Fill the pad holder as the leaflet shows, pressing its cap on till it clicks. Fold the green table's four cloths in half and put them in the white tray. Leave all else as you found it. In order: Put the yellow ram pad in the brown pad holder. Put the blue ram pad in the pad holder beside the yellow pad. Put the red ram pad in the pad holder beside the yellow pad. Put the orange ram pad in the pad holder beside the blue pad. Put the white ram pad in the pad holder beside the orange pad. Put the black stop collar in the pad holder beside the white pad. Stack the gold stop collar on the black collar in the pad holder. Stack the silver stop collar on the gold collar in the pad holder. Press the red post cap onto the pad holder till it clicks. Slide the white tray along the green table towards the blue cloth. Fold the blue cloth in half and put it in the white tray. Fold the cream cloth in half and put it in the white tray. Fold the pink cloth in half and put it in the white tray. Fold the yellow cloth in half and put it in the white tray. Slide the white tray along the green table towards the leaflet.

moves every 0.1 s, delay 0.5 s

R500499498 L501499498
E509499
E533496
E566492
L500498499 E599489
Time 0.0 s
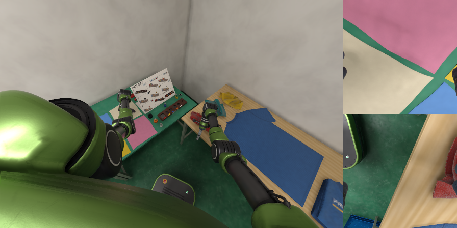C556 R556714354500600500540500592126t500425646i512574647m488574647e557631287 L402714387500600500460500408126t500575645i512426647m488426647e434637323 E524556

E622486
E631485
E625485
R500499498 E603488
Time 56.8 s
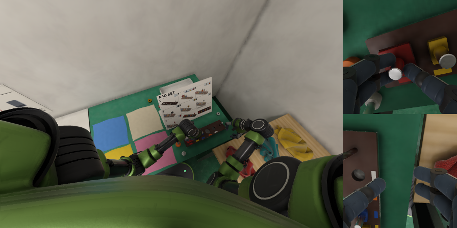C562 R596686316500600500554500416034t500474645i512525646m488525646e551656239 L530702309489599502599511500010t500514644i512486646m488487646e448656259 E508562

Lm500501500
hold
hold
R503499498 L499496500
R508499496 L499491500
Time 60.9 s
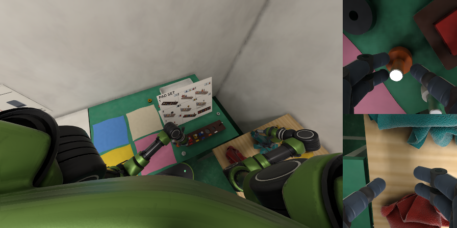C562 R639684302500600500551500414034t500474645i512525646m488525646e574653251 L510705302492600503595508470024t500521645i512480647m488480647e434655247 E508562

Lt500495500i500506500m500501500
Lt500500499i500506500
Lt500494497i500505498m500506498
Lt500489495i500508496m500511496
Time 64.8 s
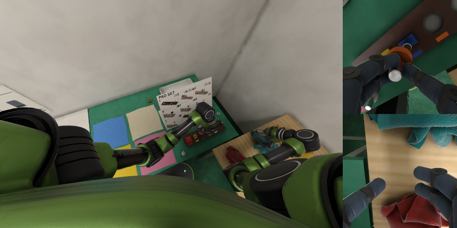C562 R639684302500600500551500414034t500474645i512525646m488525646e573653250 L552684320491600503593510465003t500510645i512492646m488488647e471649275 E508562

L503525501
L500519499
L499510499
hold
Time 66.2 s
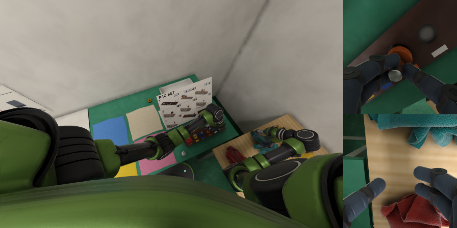C562 R639684301500600500551500414034t500474645i512525646m488525646e573653250 L567697326491600504593510464003t500510645i512492646m488488647e483642283 E508562

L499504499
L499504499
L499504499
L499505499
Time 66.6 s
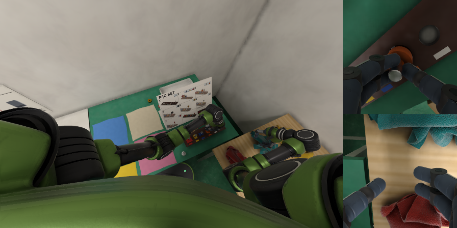C562 R639684301500600500551500414034t500474645i512525646m488525646e573653250 L567699326490599503593511464003t500510645i512492646m488488647e484642283 E508562

L499505499
L499505499
L499504499
L499499499
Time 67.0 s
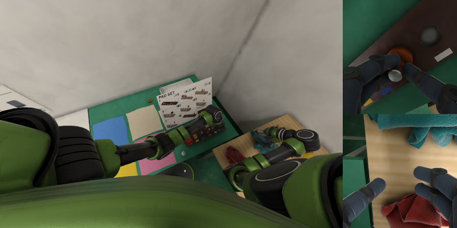C562 R639684301500600500551500414034t500474645i512525646m488525646e573653250 L567701326490599503593511464003t500510645i512492646m488488647e484642283 E508562

hold
hold
hold
hold
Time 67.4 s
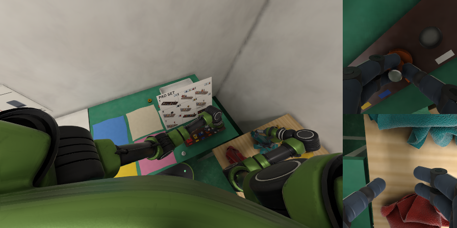C562 R639684301500600500551500414034t500474645i512525646m488525646e573653250 L567703326490599504593511464003t500510644i512492646m488488647e484642283 E508562

hold
Lt500489495i500508496m500513494
Lt500496498i500503498m500505498
Lt500501500i500499500m500499500
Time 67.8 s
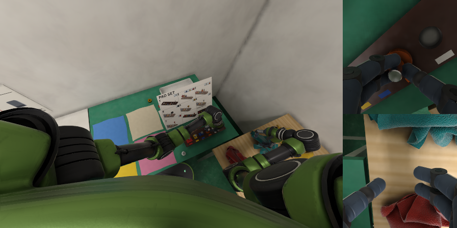C562 R639684302500600500551500414034t500474645i512525646m488525646e573653250 L567703326490599503593511464003t500510644i512492646m488488647e484642283 E508562

Lt500502500i500498500m500498500
Lt500503500i500497500m500497500
Lt500504500i500496500m500496500
Lt500511500i500485500m500489499
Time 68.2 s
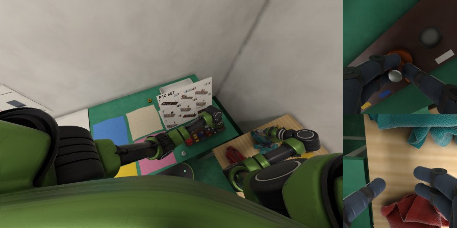C562 R639684301500600500551500414034t500474645i512525646m488525646e573653250 L567703326490599504593511464003t500510644i512492646m488488647e484642283 E508562

Lt500510501i500483500m500490500
Lt500508501i500489500m500494500
Li500497500
hold
hold
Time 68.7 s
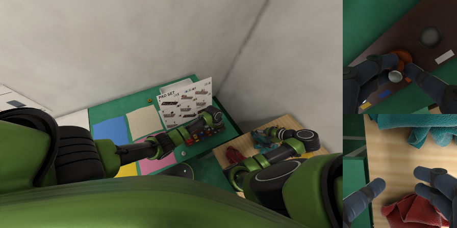C562 R639684301500600500551500414034t500474645i512525646m488525646e573653250 L567703326490599503593511464011t500514645i512489646m488484647e484642283 E508562

L498494499
L498488499
L498480499
L497473498
L491470492
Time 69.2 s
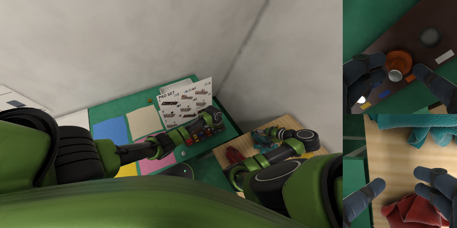C562 R639684301500600500551500414034t500474645i512525646m488525646e573653250 L567703326490599504593511464032t500524646i512475646m488476647e484642283 E508562

L483472485
L475481478
L470490474
L467496472499501500500
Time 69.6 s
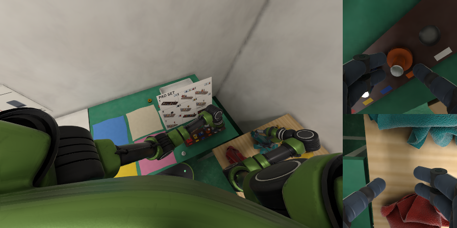C562 R639684301500600500551500414034t500474645i512525646m488525646e573653250 L567699326490599504593511464032t500525646i512476646m488476647e483642283 E508562

L466499472
L467500472
L467500471
L467500471500501500500
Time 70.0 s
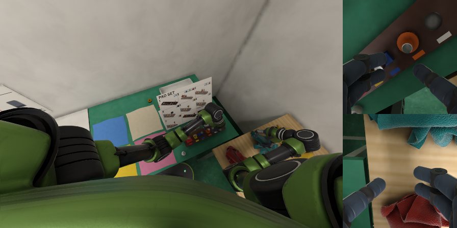C562 R639684301500600500551500414034t500474645i512525646m488525646e573653250 L563690323490599504593511464032t500525646i512476646m488476647e479645279 E508562

L467500471
L467500472
L467500472
L466500472500501500500
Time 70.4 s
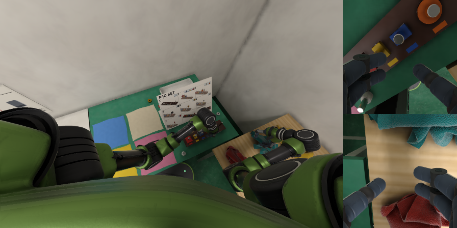C562 R639684302500600500551500414034t500474645i512525646m488525646e573653250 L550689312491600503592510463032t500525646i512476646m488476647e468651272 E508562

L466500471
L467501471
L468505472
L473515477
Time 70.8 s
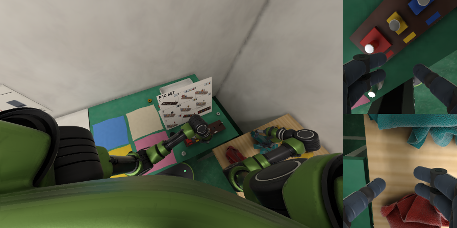C562 R639684302500600500551500414034t500474645i512525646m488525646e573653251 L539689302491600504592510462032t500525646i512476646m488476647e456655264 E508562

L479525483500501500500
L488531490
L494532495
L498526498
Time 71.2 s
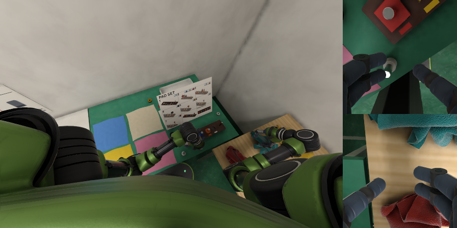C562 R639684302500600500551500414034t500474645i512525646m488525646e574653251 L527689292491600504592510461032t500525646i512476646m488476647e443656256 E508562

L499518499
L499509499
hold
hold
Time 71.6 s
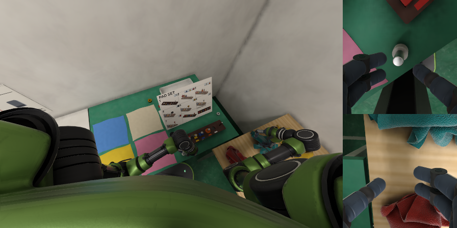C562 R639684302500600500551500414034t500474645i512525646m488525646e574653251 L519696285491600504591510461032t500525646i512476646m488476647e433655251 E508562

L499500499
hold
Lt500495500i500503501m500504500
Li500504501m500505500
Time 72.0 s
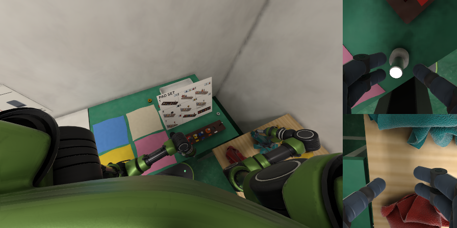C562 R639684302500600500551500414034t500474645i512525646m488525646e574653251 L519704285491600504591510461032t500525646i512476646m488476647e431655250 E508562

Lt500494500i500504500m500505500
Lt500494500i500506500m500505500
Lt500495500i500506500m500505500
Lt500494500i500505500m500505500
Lt500494500i500506500m500505500
Lt500494500i500506500m500505500
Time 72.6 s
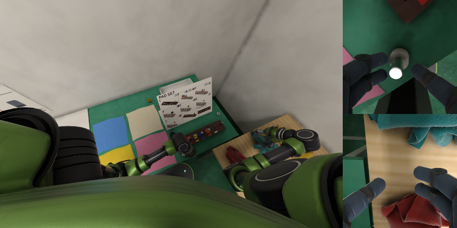C562 R639684302500600500551500414034t500474645i512525646m488525646e574653251 L519705285491600504591510461026t500521646i512478647m488478647e431655250 E508562

Lt500497500i500506500m500505500
Lt500500499i500501499m500505500
Lt500495498i500504498m500502499
Lt500488495i500509496m500506497
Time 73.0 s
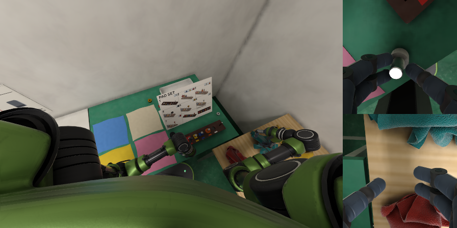C562 R639684302500600500551500414034t500474645i512525646m488525646e574653251 L519705285491600504591510461015t500516646i512483647m488483647e431655250 E508562

Lt500483492i500513495m500510495
Lt500487494i500512496m500508496
hold
Lm500508497
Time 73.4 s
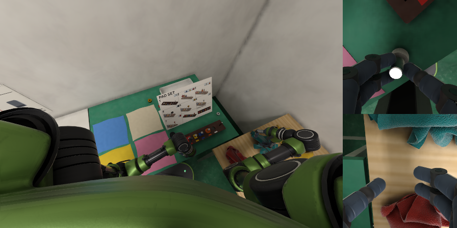C562 R639684302500600500551500414034t500474645i512525646m488525646e574653251 L519704285491600504591510461008t500512646i512487648m488488647e431655250 E508562

Lt500489495
hold
hold
L499494500
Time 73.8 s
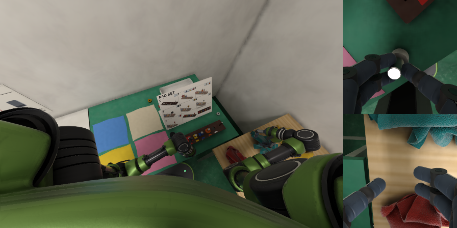C562 R639684302500600500551500414034t500474645i512525646m488525646e574653251 L519705285491600504591510461004t500509645i512487647m488489646e431655250 E508562

L499488500
L499478500
L500470499
L503463501
L507460504
L516466511t500487495i500514495m500510496
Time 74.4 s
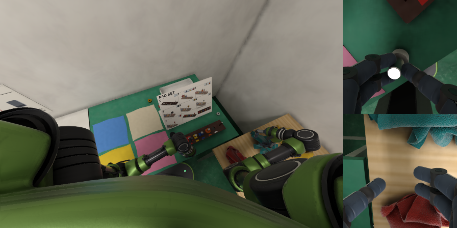C562 R639684302500600500551500414034t500474645i512525646m488525646e574653251 L519704285491600504591510461004t500509645i512487647m488489646e431655250 E508562

L524475518t500486494i500515494m500511496
L531486523t500484493i500516493m500512495
L535494525t500484492
L536498525
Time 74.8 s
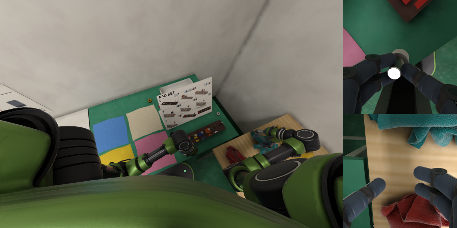C562 R639684302500600500551500414034t500474645i512525646m488525646e574653251 L519695285492600504591509461004t500509645i512487647m488489646e433655251 E508562

L536499525
L536499526500500500500
L536499526
L536498526
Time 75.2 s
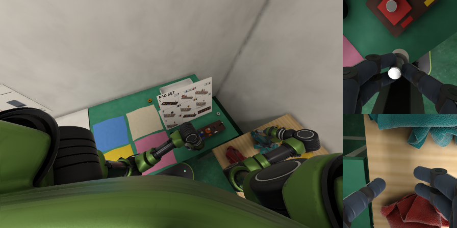C562 R639684302500600500551500414034t500474645i512525646m488525646e574653251 L529685292491600504591510461004t500509645i512488647m488490646e444656257 E508562

L536498525501500500500
L536499525
L536499525
L536499526
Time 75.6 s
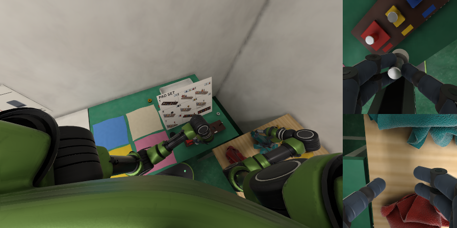C562 R639684302500600500551500414034t500474645i512525646m488525646e573653251 L541685300491599503591510461004t500509645i512488647m488490646e458654265 E508562

L535498526
L535498526
L535500526
L533506526
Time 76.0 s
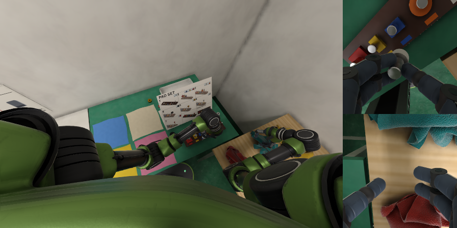C562 R639684302500600500551500414034t500474645i512525646m488525646e573653250 L556685311490599504591511461004t500509645i512488647m488490646e471650273 E508562

L528514524
L518522520
L508527514
L501524508
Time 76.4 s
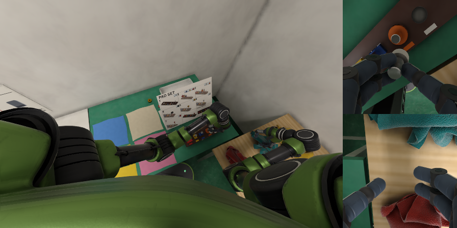C562 R639684302500600500551500414034t500474645i512525646m488525646e573653250 L569685321490599504591511461004t500509645i512488647m488490646e484643281 E508562

L498518504
L498509502
Lt500490496i500512495m500508497
hold
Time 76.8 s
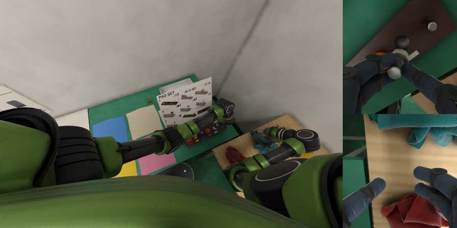C562 R639684301500600500551500414034t500474645i512525646m488525646e573653250 L578690329490599504591511461004t500509645i512488647m488490646e494634288 E508562

hold
hold
L499501498501500500500
L499503498502500500500
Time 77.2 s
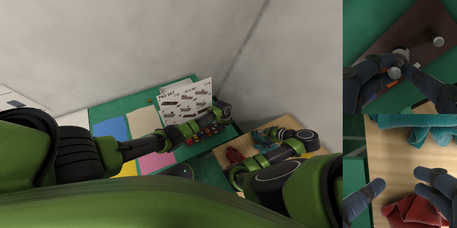C562 R639684301500600500551500414034t500474645i512525646m488525646e573653250 L579697331490599504591511461004t500509645i512488647m488490646e495632289 E508562

L499504497503500500500
L499504497503500499500
L499504498503500499500
L499504499
L499505499
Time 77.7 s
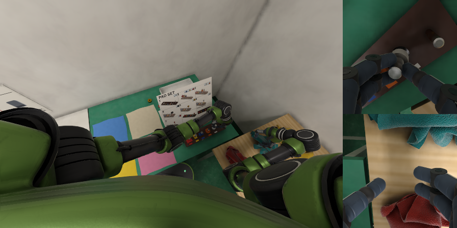C562 R639684301500600500551500414034t500474645i512525646m488525646e573653250 L579697331490599504591511461004t500510645i512488647m488490646e495632289 E508562

L499505499
L499504499t500488495i500513494m500509496
L499504499t500487494i500514494m500510495
L499504499t500485493i500515493m500512495
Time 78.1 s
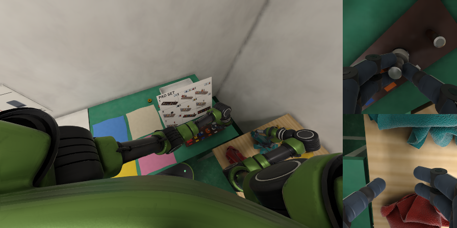C562 R639684301500600500551500414034t500474645i512525646m488525646e573653250 L579699331491599508591512461004t500510645i512488647m488490646e494634288 E508562

L499505499t500484493i500516493
L499504499
L498505499
L499499499
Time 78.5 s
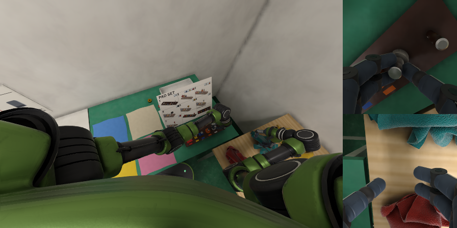C562 R639684301500600500551500414034t500474645i512525646m488525646e573653250 L579701331491599508591512461004t500510645i512488647m488490646e494633288 E508562

hold
hold
hold
L498499499
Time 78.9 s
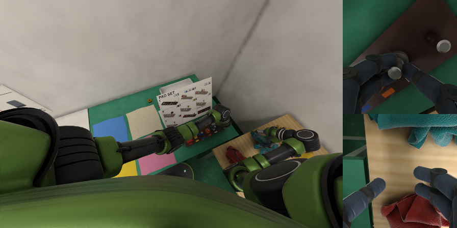C562 R639684301500600500551500414034t500474645i512525646m488525646e573653250 L579702331491599508591512461003t500509645i512488647m488490646e495633288 E508562

hold
Lt500492496i500509496m500507497
Lt500499500i500501500m500501500
Lt500501500i500499500m500499500
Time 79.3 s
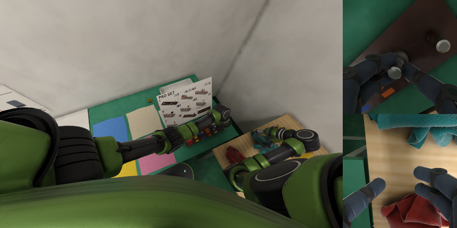C562 R639684302500600500551500414034t500474645i512525646m488525646e573653250 L579702331491599508591512461003t500509645i512488647m488490646e495633288 E508562

Lt500502500i500498500m500497500
Lt500503500i500497500m500496500
Lt500508500i500493500m500492500
Lt500512500i500488499m500487500
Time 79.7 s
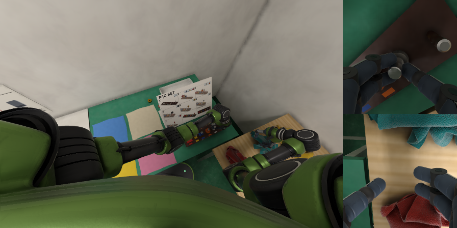C562 R639684301500600500551500414034t500474645i512525646m488525646e573653250 L579702331491599508591512461004t500510645i512488647m488490646e495633288 E508562

Li500491499
Li500497499m500495500
Li500501500m500500501
Lm500501500
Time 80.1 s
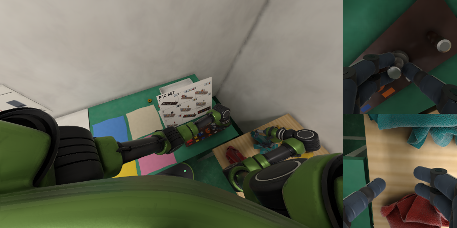C562 R639684301500600500551500414034t500474645i512525646m488525646e573653250 L579702331491599508591512461009t500512646i512485647m488487646e495633288 E508562

Lm500501500
hold
hold
L499495499
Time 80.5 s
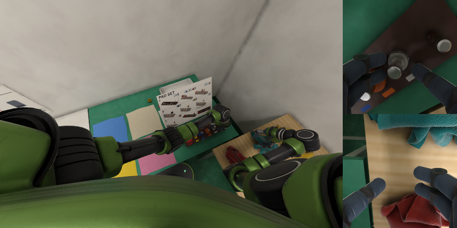C562 R639684301500600500551500414034t500474645i512525646m488525646e573653250 L579702331491599508591512461031t500524646i512476646m488476646e495633288 E508562

L498489499
L497480499
L494473499
L487470497499498500500
L477472496499496500500t500504500i500496500m500496500
L467481495499494499500t500506500i500494500m500494500
L461489494500492499500t500503500i500497500m500497500
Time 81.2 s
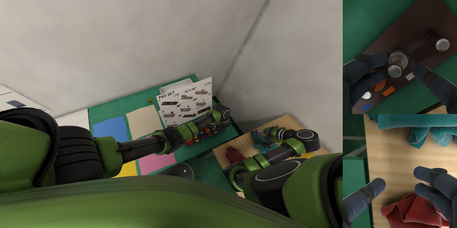C562 R639684301500600500551500414034t500474645i512525646m488525646e573653250 L579701331491599508591512461030t500524646i512477647m488477647e494634288 E508562

L458496494499491499500t500510500i500490500m500490500
L457499493499491499500t500504500i500496500m500496500
L457500493499491499500t500511500i500489500m500489500
L457500493499491499500t500509500i500491500m500491500
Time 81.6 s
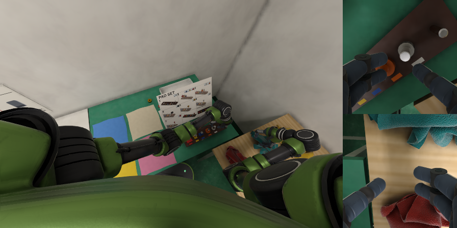C562 R639684301500600500551500414034t500474645i512525646m488525646e573653250 L575691330491599508592511463032t500525646i512476647m488476647e490637286 E508562

L457500493499491498500
L457500494499491498500
L458500493499491499500
L458500493499490499500
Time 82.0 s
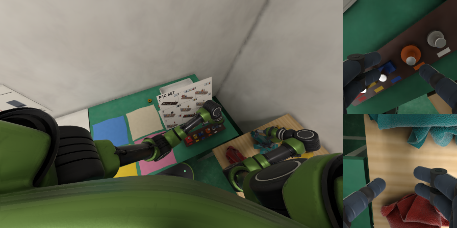C562 R639684301500600500551500414034t500474645i512525646m488525646e573653250 L561689328492600506596509473048t500533646i512468647m488468647e478645281 E508562

L458500493499490499500
L457500494499491499500
L457500493499491499500
L457500493499491498500
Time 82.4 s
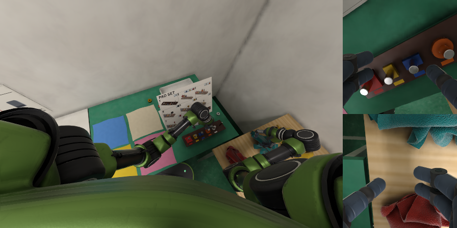C562 R639684302500600500551500414034t500474645i512525646m488525646e573653250 L546689326495600504598506484065t500542646i512460647m488460647e465651274 E508562

L457500493500491498500
L457500493500491499500
L458501493499491499500
L459504494499491499500
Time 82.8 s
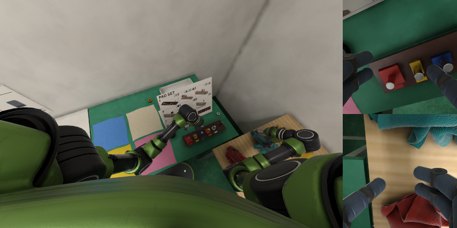C562 R639684302500600500551500414034t500474645i512525646m488525646e573653250 L531689324496600502600504496066t500542646i512459647m488459647e454655267 E508562

L462512494499492499500
L467520495500494499500
L477530496500496500500
L487536497
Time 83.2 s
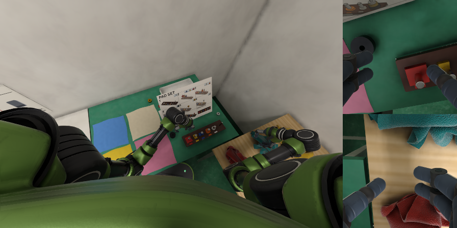C562 R639684302500600500551500414034t500474645i512525646m488525646e574653251 L516689322498600501600502507066t500542646i512459647m488459647e444656257 E508562

L495537498
L498534499
L499526499
L499518499
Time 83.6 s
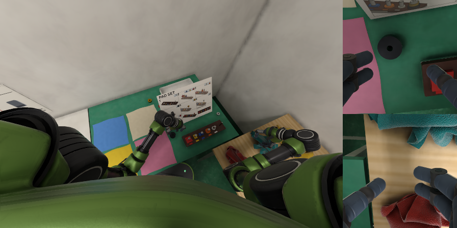C562 R639684302500600500551500414034t500474645i512525646m488525646e574653251 L503692320500600500599500516066t500542646i512459647m488459647e437655247 E508562

L499509499
hold
L499501499
L499500499
